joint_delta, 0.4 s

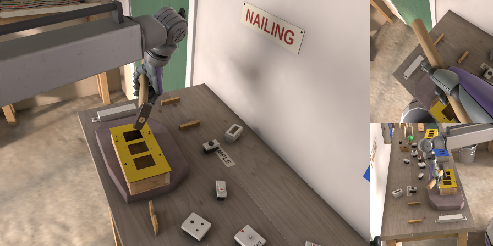R joints -15 90 275 19 -102 16, 684 271 158, -81 16 -57, 59 20 -78, 0, tips 78 84 82, 22 38 75, 5 37 80, -11 40 89, -29 53 90. Torso joints 673. Base. Camera 502 -407 601, 37 69 -62, 89 -45 3

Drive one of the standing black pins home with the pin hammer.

R460532492369513478500t486511498i500499496m500500496r500498496l500498499 B500500500
